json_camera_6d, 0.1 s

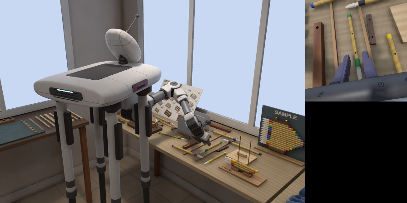R 335 258 1750, 49 58 65, 67 23 -71, 26. Base. Camera 1665, -1 -94 -33
{"arm": {"position": [0.335, 0.258, 1.750], "rotation": [0.561, -0.783, 0.269, 0.667, 0.235, -0.707], "gripper": 0.026}, "base": [0.000, 0.000, 0.000]}

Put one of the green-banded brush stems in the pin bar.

{"arm": {"position": [0.341, 0.261, 1.760], "rotation": [0.563, -0.782, 0.269, 0.666, 0.236, -0.708], "gripper": 0.026}, "base": [0.000, 0.000, 0.000]}
